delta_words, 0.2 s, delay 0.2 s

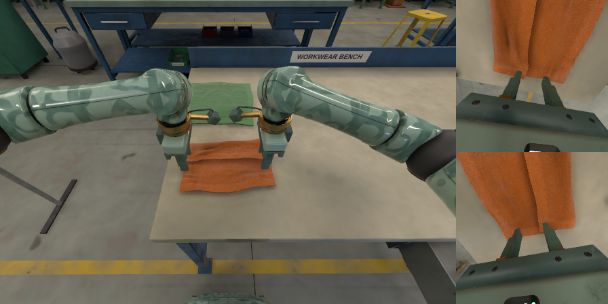R 99 402 302, -1 100 1, -1 -1 100, 44. L -116 403 296, -2 100 1, 1 1 -100, 42. Base. Head 0 52. Camera 1265, 0 78 62, 100 0 0

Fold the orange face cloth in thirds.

R right 4 up 2 near 39 ccw 1 close 3 L right 3 up 3 near 48 tipnear 1
